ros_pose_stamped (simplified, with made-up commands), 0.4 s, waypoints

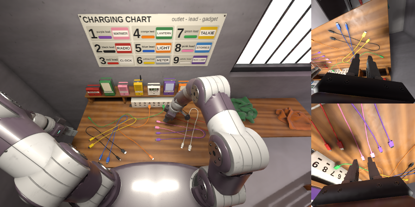R 450 -70 914, 9 27 -96, -93 36 2, 29. L 302 420 1027, 25 -20 -95, 49 87 -6, 24. Base. Head 0 52. Camera 17 1 1623, 61 0 -79, 0 -100 0
right_pose: {position: {x: 0.4497, y: -0.0699, z: 0.9144}, orientation: {x: -0.557, y: 0.818, z: 0.090, w: 0.115}}
right_gripper: {position: 0.0288}
left_pose: {position: {x: 0.3017, y: 0.4205, z: 1.0268}, orientation: {x: 0.245, y: 0.956, z: -0.068, w: 0.146}}
left_gripper: {position: 0.0237}
base: {forward: 0.0000, left: 0.0000, turn_left: 0.000}
head: {pan: -0.002, tilt: 0.908}

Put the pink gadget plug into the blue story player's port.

right_pose: {position: {x: 0.4706, y: -0.0252, z: 0.8668}, orientation: {x: -0.611, y: 0.777, z: 0.093, w: 0.118}}
left_pose: {position: {x: 0.3016, y: 0.4206, z: 1.0267}, orientation: {x: 0.245, y: 0.956, z: -0.068, w: 0.146}}
base: {forward: 0.0001, left: 0.0000, turn_left: 0.000}
